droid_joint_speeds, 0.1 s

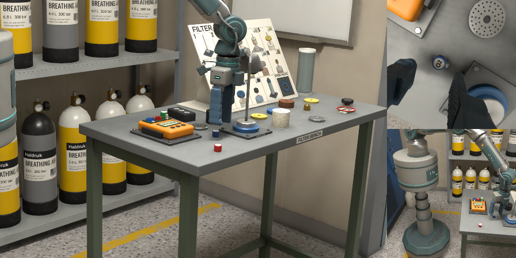R joints 7 74 60 0 46 44, 727 -80 50, -1 0 -100, 78 63 -1, 45. Torso joints 333. Base. Camera -15 -1642 511, 37 89 -28, 93 -37 4

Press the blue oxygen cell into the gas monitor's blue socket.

[0.00, 0.00, 0.00, 0.00, 0.00, 0.00, 0.50, 0.000, 0.000, 0.000, 0.00]
